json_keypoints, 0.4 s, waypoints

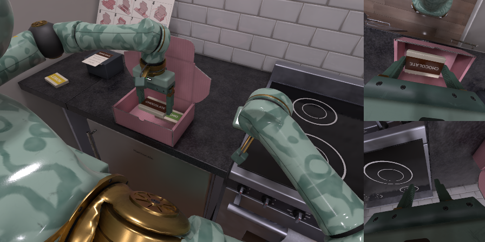R 475 -327 133, 64 0 -77, 0 100 0, 50. L 465 -23 111, 0 1 -100, 5 100 1, 90. Base. Camera 14 -317 548, 67 30 -68, 43 -90 3
{"right": {"points": [398.4, -327.1, 225.2, 475.3, -362.1, 133.1, 475.0, -291.9, 132.9]}, "left": {"points": [465.8, -24.1, 230.8, 467.8, 31.7, 111.3, 462.7, -77.7, 110.3]}, "base": [0.0, 0.0, 0.000]}

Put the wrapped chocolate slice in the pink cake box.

{"right": {"points": [398.7, -325.9, 226.3, 475.1, -360.9, 133.7, 474.9, -290.8, 133.7]}, "left": {"points": [466.8, -27.0, 231.3, 469.1, 26.8, 111.3, 464.6, -80.8, 111.3]}, "base": [0.1, -0.6, 0.001]}
